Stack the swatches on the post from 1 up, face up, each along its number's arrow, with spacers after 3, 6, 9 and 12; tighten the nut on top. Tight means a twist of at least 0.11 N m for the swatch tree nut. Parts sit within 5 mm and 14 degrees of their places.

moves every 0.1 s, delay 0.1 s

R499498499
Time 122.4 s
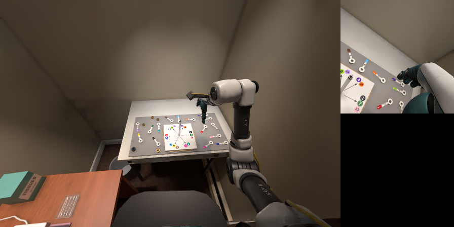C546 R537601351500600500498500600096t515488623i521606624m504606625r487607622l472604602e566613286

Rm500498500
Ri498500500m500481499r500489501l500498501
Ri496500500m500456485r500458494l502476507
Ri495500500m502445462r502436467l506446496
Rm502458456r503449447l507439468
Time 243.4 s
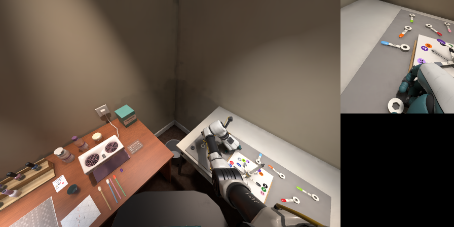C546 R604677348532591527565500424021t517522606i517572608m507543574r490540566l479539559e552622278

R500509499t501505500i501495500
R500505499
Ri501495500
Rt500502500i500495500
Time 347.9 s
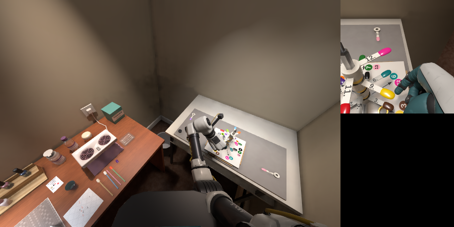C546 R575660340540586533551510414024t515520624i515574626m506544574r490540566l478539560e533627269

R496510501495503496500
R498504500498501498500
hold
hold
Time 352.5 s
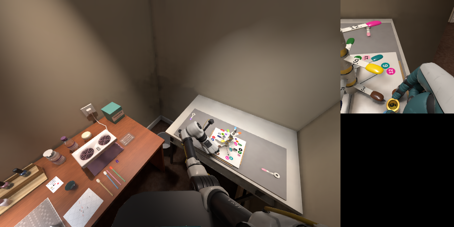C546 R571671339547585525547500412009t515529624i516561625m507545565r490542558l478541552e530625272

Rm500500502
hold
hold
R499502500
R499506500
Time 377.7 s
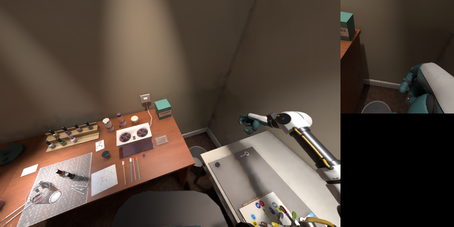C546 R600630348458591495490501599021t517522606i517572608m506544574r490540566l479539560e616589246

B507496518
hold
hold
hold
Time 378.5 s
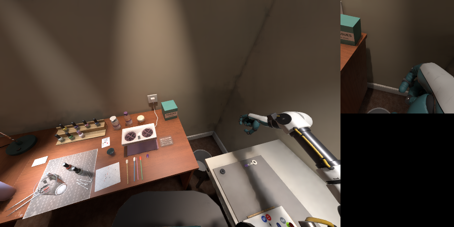C546 R601630349458591495490501599021t517522606i517572608m506544574r490540566l479539560e616589247

hold
hold
R505507494500498500500
R513517489499496500500
R521528483498494501500
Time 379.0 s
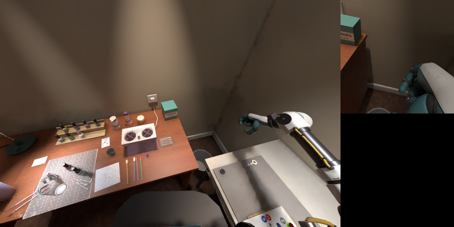C546 R601631348458591495489500599021t517522606i517572608m506544574r490540566l479539560e617589246

R525534479498493501500
R527537475499492501500
R528539472499492500500
R528538470499492500500
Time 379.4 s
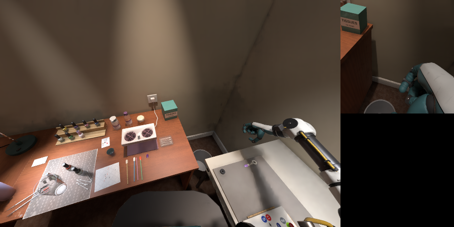C546 R610644341458590489481502598021t517522606i517572608m506544574r490540566l479539560e616589245

R528539468500492500500
R526539468501492500500
R523539469501493500500
R519537472501494499500
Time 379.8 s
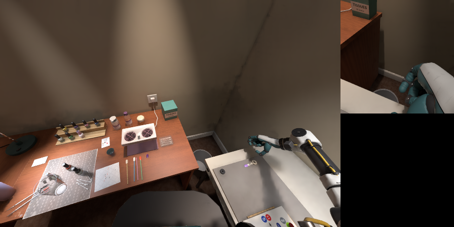C546 R621659329458590485470502596021t517522606i517572608m506544574r490540566l479539560e614593246

R514534477501495499500
R507528483502497499500
R503521489501498499500
R500512494
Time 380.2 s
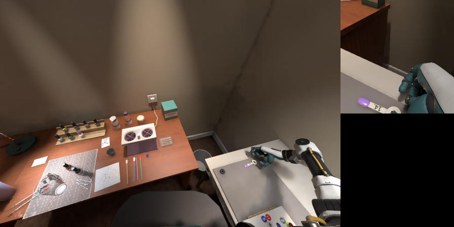C546 R628673320459590484464500593021t517522606i517572608m506544574r490540566l479539560e610598251

R499504498500499499500
hold
R498497499
hold
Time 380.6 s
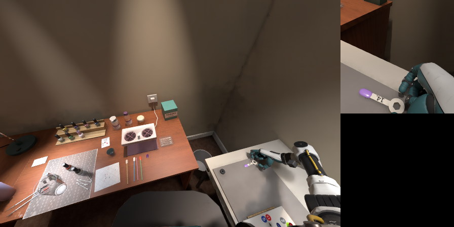C546 R628677319460590484463500593021t517522606i517572608m506544574r490540566l479539560e608599253

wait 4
R499497499
hold
hold
hold
R498502500
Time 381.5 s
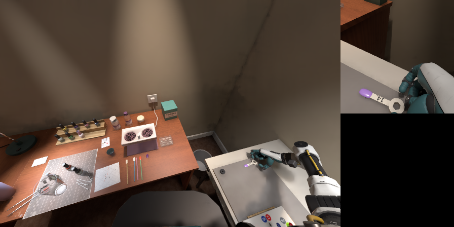C546 R628676319460591484463500593021t517522606i517572608m506544574r490540566l479539560e608599253

R498507500
R498510500500501499500
R497509499t501505500i501495500
R498505499
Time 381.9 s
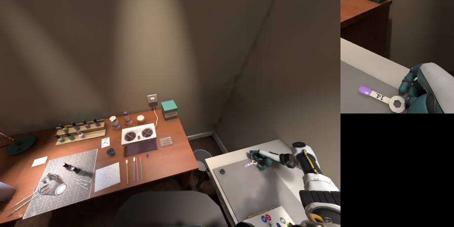C546 R628680319461591485464500593021t517522606i517572608m506544574r490540566l479539560e607600256

R497502499i501495500
R498500499t500502500i500495500
Rt499499500i500495500
Ri500499499
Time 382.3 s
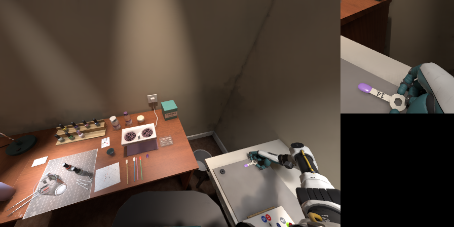C546 R628681319461591485464500593013t517526606i517566608m506544574r490540566l479539560e606601258

R498498498500500500500t500501499i501498498m500500498r500501498l500500498
Rt500503499m500500497r500500497
Rt500504499i500496499m500500497l501500497
Rt500503499m500500497r500500497
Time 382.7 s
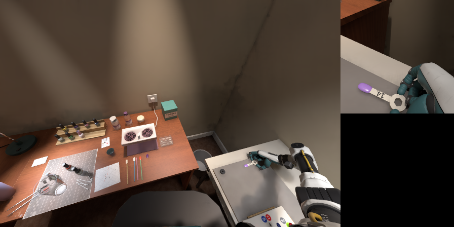C546 R628681319461591485464500593013t517526606i518565607m506544572r490540564l479539558e605601258

Rm500500497r500500497l501500497
Rm500500497
R497497499m500500497r500500497l500500498
hold
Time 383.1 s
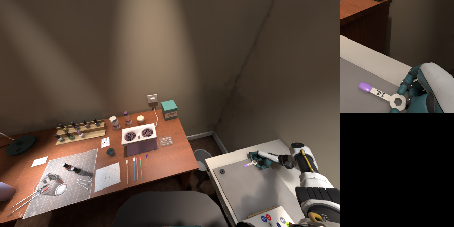C546 R628681319461591485464500593013t518527606i517566608m506544568r490540561l479539555e606601258

Rm500500497r500501498l500501498
R497498499
hold
Ri501495498m500501499r500501499l500501499
R498495499
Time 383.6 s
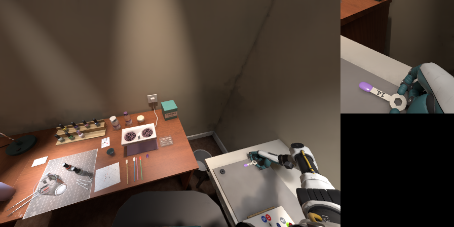C546 R628681319461591485464500593012t518527606i517566608m506544565r490541558l479540553e606601257

R498492499
R498485499
R498479499
R498475502498503499500
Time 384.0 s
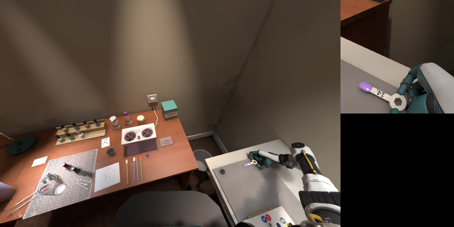C546 R628680319461591485464500593013t518527606i518566608m506545564r490541558l478541552e607601255

R496476508495509499500
R492478515493515498500
R488479520493519498500
R484480523493520498500
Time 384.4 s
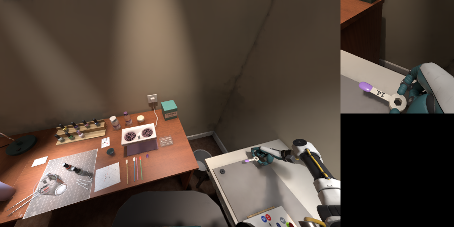C546 R627671322461591484473506596013t518527606i518566608m506545564r490541558l478541552e611597247

R482481524494521498500
R480482524495521497500
R479483523496521497500
R477483522497522497500
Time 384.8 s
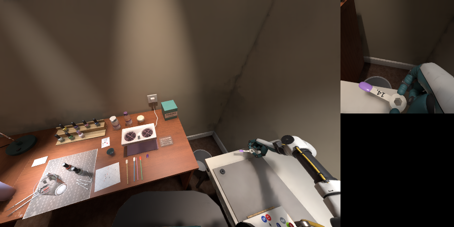C546 R621665331460591487500515599013t518527606i518566608m506545564r490541558l478541552e613595241

R476483520498522497500
R475483518499522497500
R475483516500522497500
R476483514501522497500
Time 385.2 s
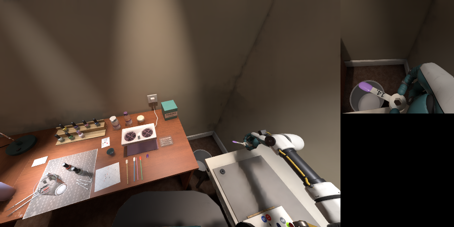C546 R612659339461592495528517595013t518527606i518566608m506545564r490541558l478541552e611599239

R476482512501522497500
R477482510502522497500
R477482507503522497500
R477482505503521497500
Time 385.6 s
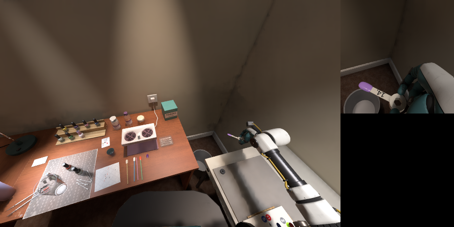C546 R604652344465593507554514583013t518527606i518566608m506545564r490541558l478541552e604608239

R477481504504521498500
R477481502504522498500
R478481500504522498500
R478480499504521498500
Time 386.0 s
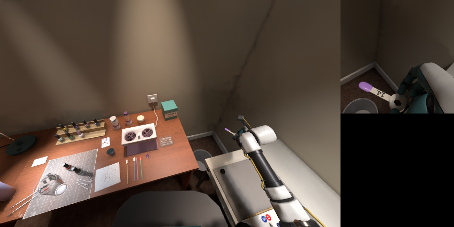C546 R596646346472593521576508565013t518527606i518566608m506545564r490541558l478541552e591619241

R478480498504521498500
R478480497504521498500
R479479496504521498500
R480480496503519498500
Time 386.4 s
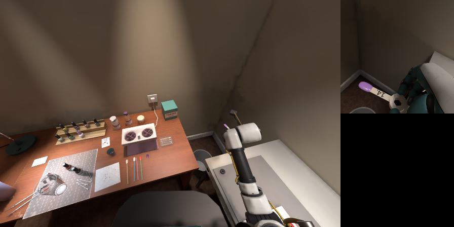C546 R589638346481592533591504541013t518527606i518566608m506545564r490541558l478541552e572629247

R482482496503517498500
R486486497502514499500
R489489498502510499500
R493493499501506499500
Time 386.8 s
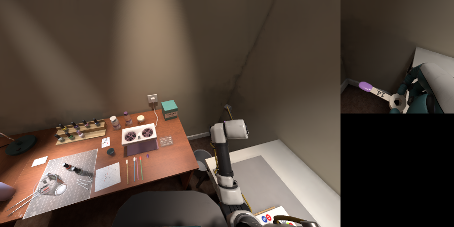C546 R583632345492591541598500518013t518527606i518566608m506545564r490541558l478541552e553632253

R496496499
hold
hold
hold
hold
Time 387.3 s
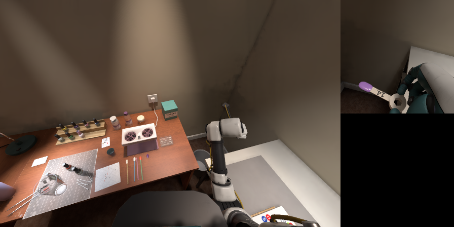C546 R581630344495591542599500513013t518527606i518566608m506545564r490541558l478541552e548632255

R500499500
hold
R500500500
R499499500
hold
